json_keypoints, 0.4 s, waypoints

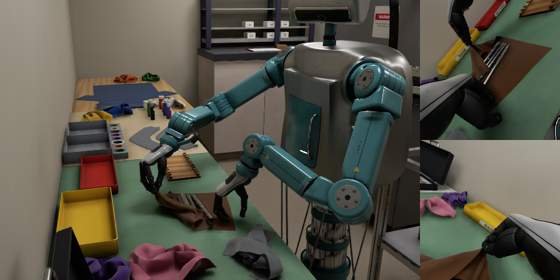R 593 -22 75, 6 36 -93, 97 20 14, 0, tips 14 43 125, 21 50 125, 5 47 126. L 382 95 19, -20 5 -98, -94 26 20, 30, tips 15 -24 124, 21 -69 125, 4 -69 125. Base. Camera 749 1102 589, -27 -91 -31, -96 28 0
{"right": {"points": [585.0, -65.2, 186.3, 582.9, -23.8, 73.3, 602.3, -19.9, 76.1], "thumb": [13.9, 42.9, 124.6], "index": [20.6, 49.7, 125.4], "middle": [4.6, 47.2, 125.8]}, "left": {"points": [405.8, 88.8, 136.4, 358.8, 101.7, 24.0, 405.9, 88.7, 13.8], "thumb": [15.2, -24.4, 124.1], "index": [21.1, -69.1, 125.0], "middle": [4.0, -69.5, 125.1]}, "base": [0.0, 0.0, 0.000]}

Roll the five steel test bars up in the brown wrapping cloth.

{"right": {"points": [584.0, -63.5, 187.3, 582.4, -23.7, 73.7, 601.9, -19.8, 76.5], "thumb": [16.5, 56.7, 119.6], "index": [19.6, 39.4, 121.6], "middle": [4.9, 42.1, 122.9]}, "left": {"points": [387.1, 87.0, 134.8, 339.5, 100.4, 22.7, 386.8, 87.2, 12.2], "thumb": [15.2, -24.0, 124.4], "index": [21.2, -68.8, 125.4], "middle": [4.0, -70.2, 125.1]}, "base": [-0.1, -0.3, 0.000]}
